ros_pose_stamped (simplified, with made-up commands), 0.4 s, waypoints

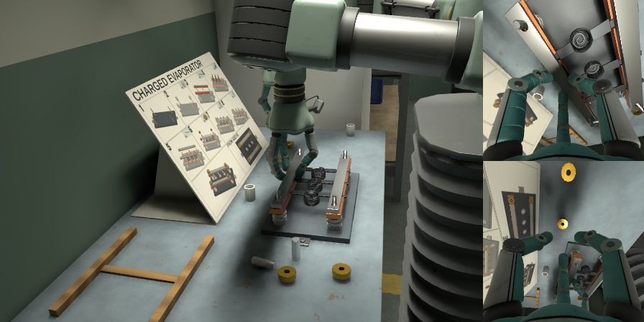R 498 -233 965, 0 0 -100, -95 32 0, 40, tips 0 -28 147, 25 14 147, -24 14 147. L 445 -54 917, 2 0 -100, -100 0 -2, 30, tips 0 17 148, 22 -13 147, -21 -13 147. Base. Camera 272 738 1289, 31 -87 -39, -95 -30 -8
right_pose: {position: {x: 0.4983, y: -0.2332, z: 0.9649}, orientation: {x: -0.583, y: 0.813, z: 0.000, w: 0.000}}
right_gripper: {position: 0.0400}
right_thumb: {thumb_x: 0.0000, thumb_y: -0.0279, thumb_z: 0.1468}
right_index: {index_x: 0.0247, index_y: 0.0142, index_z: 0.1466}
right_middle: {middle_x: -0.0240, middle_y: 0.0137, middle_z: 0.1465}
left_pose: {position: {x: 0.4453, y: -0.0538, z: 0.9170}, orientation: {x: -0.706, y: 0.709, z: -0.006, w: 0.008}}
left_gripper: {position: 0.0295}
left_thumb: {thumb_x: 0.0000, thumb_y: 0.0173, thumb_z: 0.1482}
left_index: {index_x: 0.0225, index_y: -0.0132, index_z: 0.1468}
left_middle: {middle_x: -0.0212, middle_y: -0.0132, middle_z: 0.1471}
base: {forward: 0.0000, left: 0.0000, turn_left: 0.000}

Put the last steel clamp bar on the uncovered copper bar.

right_pose: {position: {x: 0.4986, y: -0.2334, z: 0.9648}, orientation: {x: -0.583, y: 0.813, z: 0.000, w: 0.000}}
right_thumb: {thumb_x: 0.0000, thumb_y: -0.0273, thumb_z: 0.1464}
right_index: {index_x: 0.0249, index_y: 0.0143, index_z: 0.1464}
right_middle: {middle_x: -0.0244, middle_y: 0.0138, middle_z: 0.1466}
left_pose: {position: {x: 0.4462, y: -0.0539, z: 0.9149}, orientation: {x: -0.704, y: 0.711, z: -0.007, w: 0.009}}
left_gripper: {position: 0.0272}
left_thumb: {thumb_x: 0.0000, thumb_y: 0.0166, thumb_z: 0.1474}
left_index: {index_x: 0.0221, index_y: -0.0138, index_z: 0.1466}
left_middle: {middle_x: -0.0220, middle_y: -0.0138, middle_z: 0.1468}
base: {forward: 0.0001, left: 0.0000, turn_left: 0.000}
